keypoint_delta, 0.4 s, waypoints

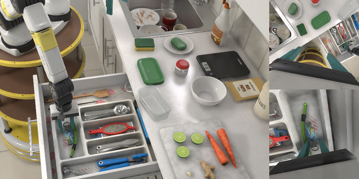R -218 1234 930, 0 100 1, -96 0 -27, 36. L -21 831 1286, 0 100 0, -51 0 -86, 110. Camera 1254, 5 72 69, 100 -6 0

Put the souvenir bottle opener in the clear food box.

R500504500466501491536501510 L500500500500500500500500500
